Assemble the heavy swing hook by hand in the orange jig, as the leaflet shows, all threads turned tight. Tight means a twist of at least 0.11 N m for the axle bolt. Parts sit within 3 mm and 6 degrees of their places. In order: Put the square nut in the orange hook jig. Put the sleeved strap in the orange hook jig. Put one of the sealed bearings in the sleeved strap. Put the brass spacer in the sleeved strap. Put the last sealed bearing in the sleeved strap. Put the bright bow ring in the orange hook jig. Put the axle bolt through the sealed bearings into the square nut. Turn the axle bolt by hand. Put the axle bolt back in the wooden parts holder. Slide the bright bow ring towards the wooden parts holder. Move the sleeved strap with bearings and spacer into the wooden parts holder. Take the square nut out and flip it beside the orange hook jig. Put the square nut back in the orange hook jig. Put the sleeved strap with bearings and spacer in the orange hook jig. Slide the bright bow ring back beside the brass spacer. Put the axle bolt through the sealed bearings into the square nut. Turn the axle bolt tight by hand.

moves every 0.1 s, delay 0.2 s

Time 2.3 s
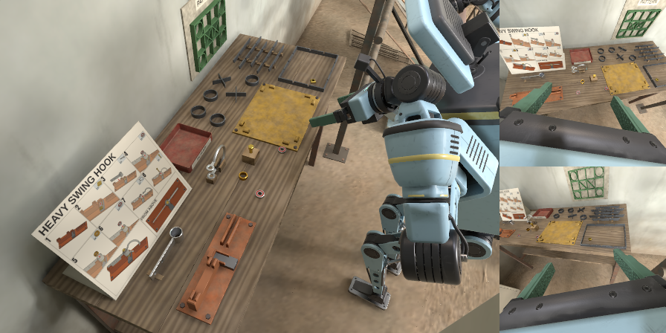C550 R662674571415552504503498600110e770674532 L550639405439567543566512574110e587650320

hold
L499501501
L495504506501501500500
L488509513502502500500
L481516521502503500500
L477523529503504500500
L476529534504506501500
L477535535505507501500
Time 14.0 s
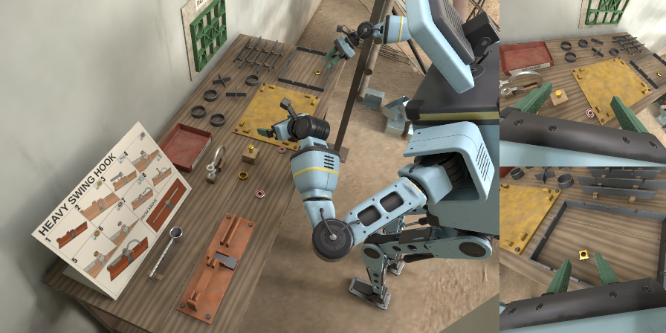C550 R591739600430571489484499599045e700686579 L525705463456557569585500553110e556698352

hold
R500500500
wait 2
R497502499
R494505498499499500500
R491509498
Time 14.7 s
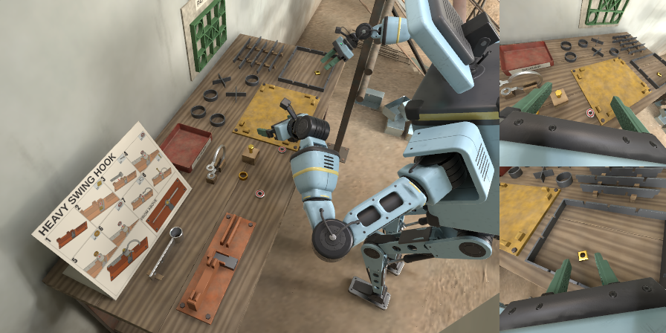C550 R590740600430571489484499599045e699687579 L525705463457557569585500553110e556698352

R489512497
R489514497
R490513498
R493510499
R495507499
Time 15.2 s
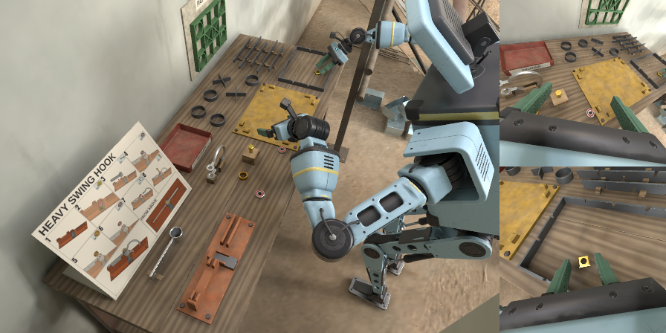C550 R585746599430571488483500599045e694690578 L525705463457557569585500553110e556698352

hold
R499501500
R500500500500500500460
R500500500500500500460
R500500500500500500460
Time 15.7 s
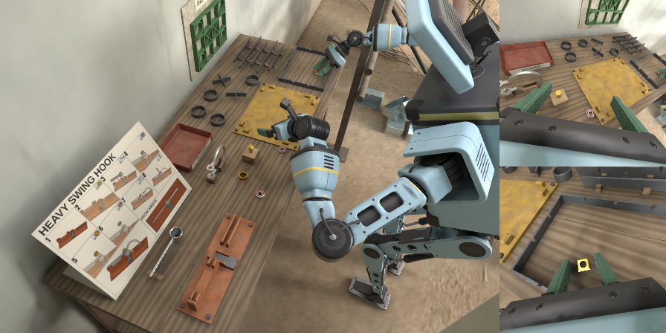C550 R583748599430571488484500599045e691692578 L525705463457557569585500553110e556698352

R500500500500500500473
hold
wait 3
R500496500
R500490500
R500481500
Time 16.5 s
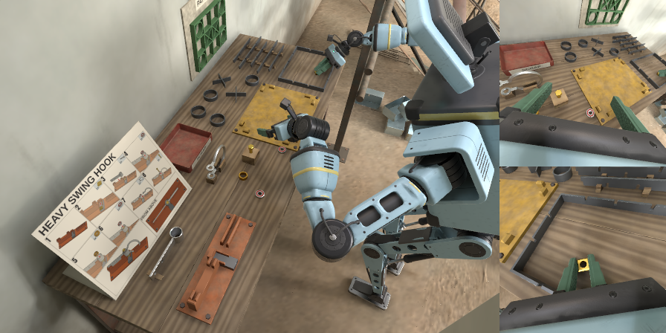C550 R583748599430571488483500599021e691692578 L525705463457557569585500553110e556698352

R500475500
R500473501
R500475500
R500482500
R500488500
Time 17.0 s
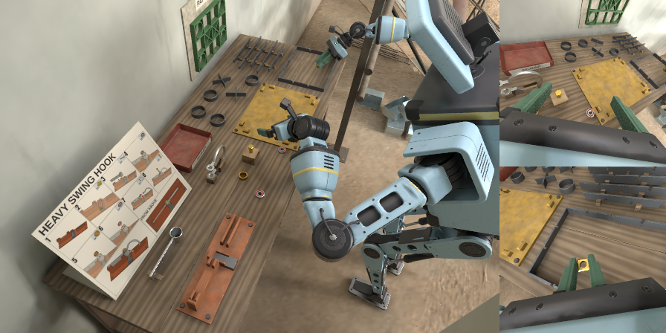C550 R583737599430571488484500599021e693687579 L525705463457557569585500553110e556698352

hold
R500498500
hold
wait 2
B501500502
B504500509
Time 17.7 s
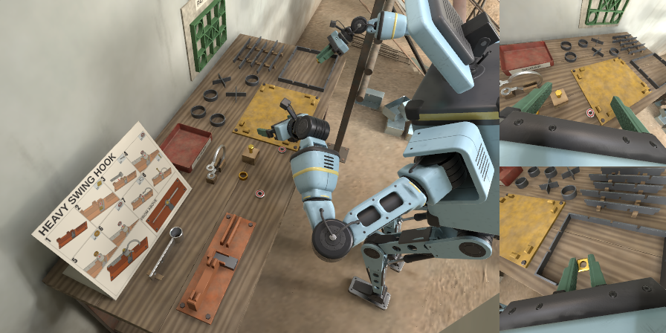C550 R583732599430571488484500599021e693685579 L525705463457557569585500553110e556698352

B508500519
B513500530
B517501540
B521501548
B524501555
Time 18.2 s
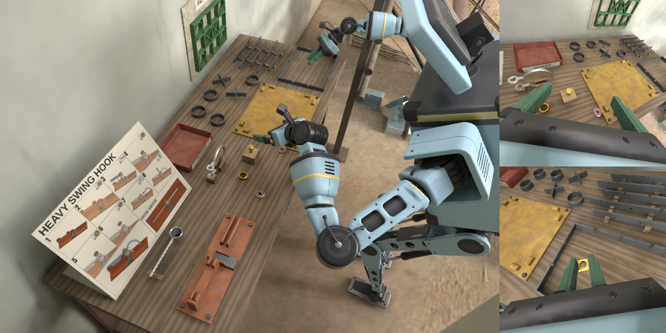C550 R568732594431571483477500597021e683685582 L520705455452557566581500559110e557698348

R499500500 B527501562
B529501568
B531502573
B532502576
B534502579
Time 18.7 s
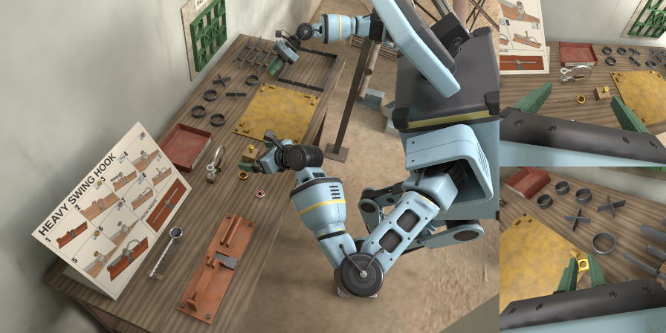C550 R521732572437571468455500589021e638685587 L506705425438557553565500576110e567698331

B534502578
B533503578
B532502576
B531502572
B529502568
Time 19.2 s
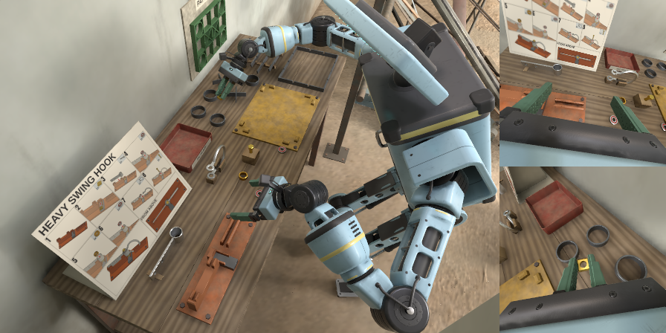C550 R470732528450571450430501572021e578685577 L500705383425557532539500592110e586698311

B526501562
B524501556
B521501548
B516500538
B512500529
